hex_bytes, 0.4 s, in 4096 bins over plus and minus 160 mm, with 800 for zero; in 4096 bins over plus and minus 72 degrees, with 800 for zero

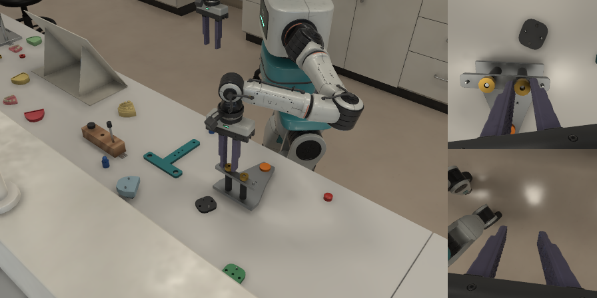R -40 797 1682, 0 100 0, -75 0 66, 49. L 23 846 985, -1 100 0, -88 0 48, 25. Base. Camera 966, 1 62 78, 100 -1 0

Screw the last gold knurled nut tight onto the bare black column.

8008008008008008009DF8048038047FD7FBDABFFF800800800
